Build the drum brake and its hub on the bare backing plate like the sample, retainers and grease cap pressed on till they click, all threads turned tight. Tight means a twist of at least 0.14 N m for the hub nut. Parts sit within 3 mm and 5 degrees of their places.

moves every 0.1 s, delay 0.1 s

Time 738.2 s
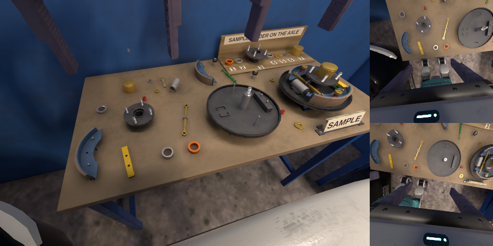C550 R541525325500600500596500527128e599475280 L478529311500600500596500527128e421475264 E484551

hold
R500497500 L500497500
R500490500e500491500 L500490500e500491500
R500482500e500482500 L500482500e500482500
R500478500e500478500 L500478500e500478500
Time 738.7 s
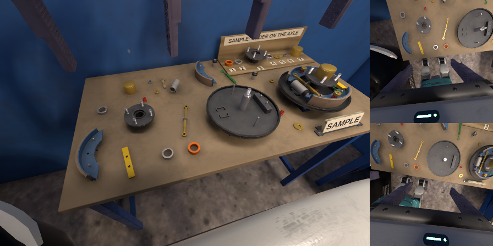C550 R541524325500600500596500527128e599475280 L478529311500600500596500527128e421475264 E484551

R500479500e500479500 L500479500e500479500
R500482500e500480500 L500482500e500480500
R500489500e501486500 L500488500e499485500
R500496500 L500496500
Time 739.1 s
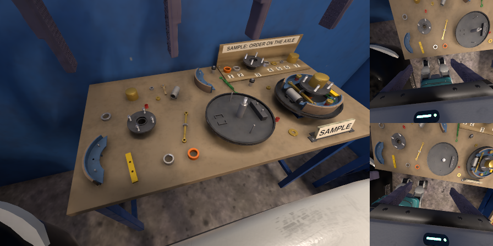C550 R541525325500600500596500527128e599475280 L478529311500600500596500527128e421475264 E484551

hold
hold
hold
hold
B500500499
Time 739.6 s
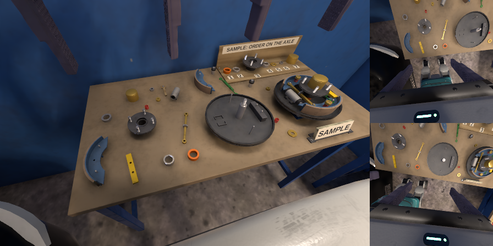C550 R541525325500600500596500527128e599475280 L478529311500600500596500527128e421475264 E484551

B500500493
B500500485
B500500477
L501500500 B500500470
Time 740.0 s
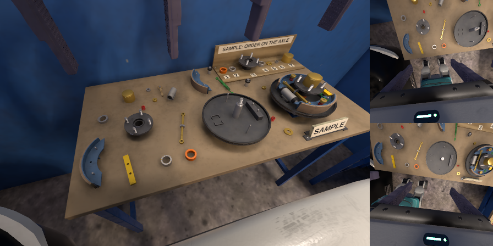C550 R541525325500600500596500527128e599475280 L478529311500600500596500527128e421475264 E484551

R501500500 B500500463
B500500455
L501500500 B500500448
B500500443
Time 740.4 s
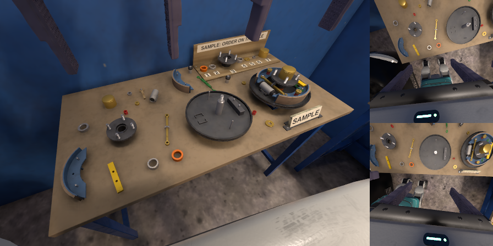C550 R541525325500600500596500527128e598475282 L478529311500600500596500527128e420475262 E484551

B500500438
B500500433
R501500499 B500500428
B500500425
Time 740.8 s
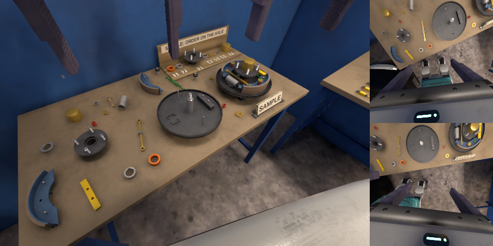C550 R541525325500600500596500527128e597475283 L478529311500600500596500527128e420475262 E484551

B500500422
B500500421
B500500420
B500500419
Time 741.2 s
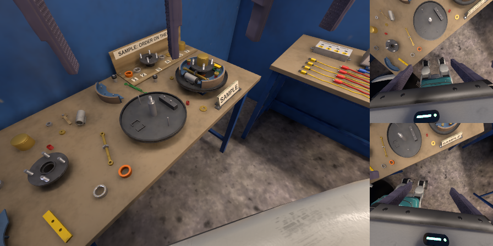C550 R541525324500600500596500527128e599475280 L478529311500600500596500527128e421475264 E484551

B500500420
B500500421
B500500423
B500500426
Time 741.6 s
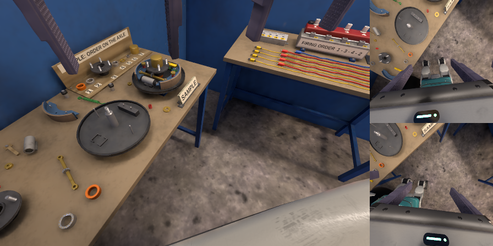C550 R541525325500600500596500527128e599475280 L478529311500600500596500527128e421475264 E484551

B500500430
B500500435
B500500440
B500500445
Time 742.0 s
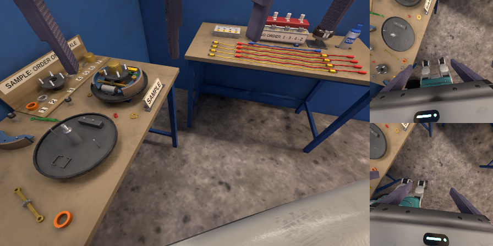C550 R541525325500600500596500527128e599475280 L478529311500600500596500527128e421475264 E484551

R499500500 B500500451
B500500458
B500500465
B500500472
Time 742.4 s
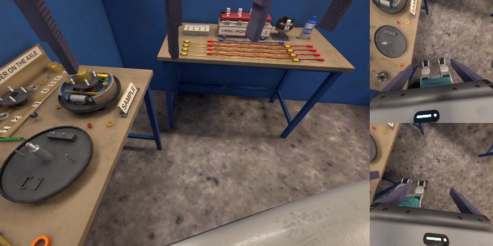C550 R541525325500600500596500527128e599475280 L478529311500600500596500527128e421475264 E484551

B500500480
R499500501 L499500500 B500500489
B501500496
B507500497
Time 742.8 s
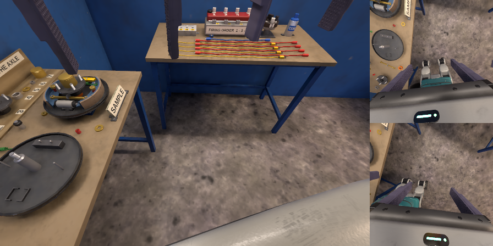C550 R541525325500600500596500527128e599475280 L478529311500600500596500527128e421475264 E484551

B518500493
B531500487
B542499482
B551499479
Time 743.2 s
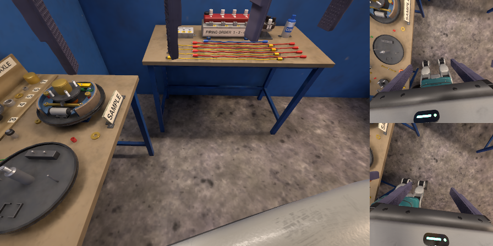C550 R541525325500600500596500527128e599475279 L478529311500600500596500527128e421475262 E484551

B557499477
R500500500 B561499475
B562498474
B561498475
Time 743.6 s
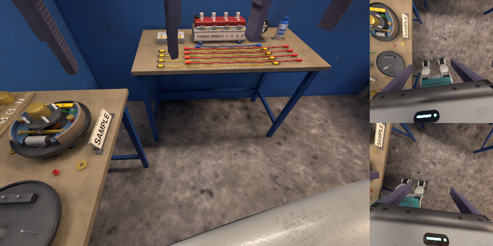C550 R541525325500600500596500527128e599475280 L478529311500600500596500527128e421475264 E484551

R501500500 B558499476
B552499478
B544499482
B534499486
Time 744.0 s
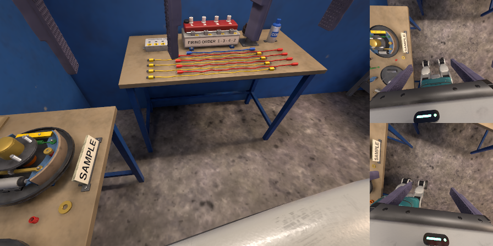C550 R541525325500600500596500527128e599475280 L478530311500600500596500527128e421475264 E484551

B522500490
B510500495
B502500502
B500500508
